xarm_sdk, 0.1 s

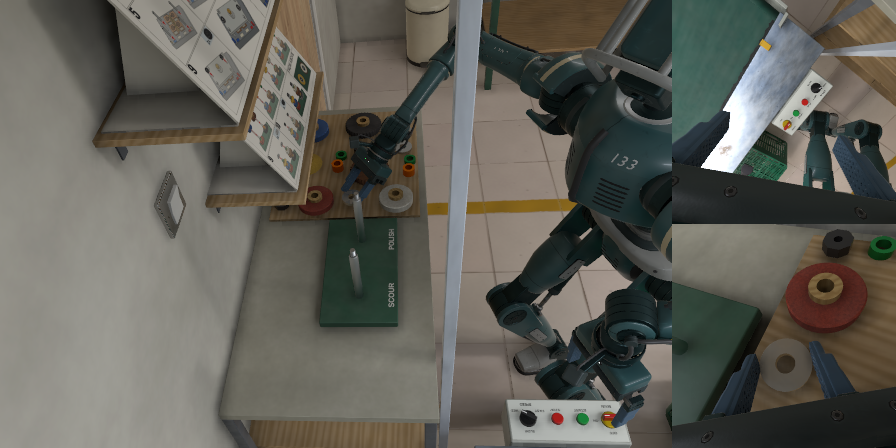R 528 -388 846, 69 14 -71, 19 -98 0, 53. L 349 360 1012, 0 0 -100, 0 -100 0, 110. Base. Camera 781 654 1906, -13 -66 -74, -94 31 -12
right.set_servo_cartesian([527.8, -388.1, 846.5, -179.8, -44.5, 11.0])
right.set_gripper_position(411)
left.set_servo_cartesian([349.2, 360.3, 1011.8, -180.0, 0.0, 0.1])
left.set_gripper_position(850)
base.move(0.0, 0.0, 0.0)

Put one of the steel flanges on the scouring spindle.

right.set_servo_cartesian([520.9, -363.3, 889.5, -179.8, -44.5, 12.5])
right.set_gripper_position(334)
left.set_servo_cartesian([348.9, 360.6, 1011.8, -180.0, 0.0, 0.1])
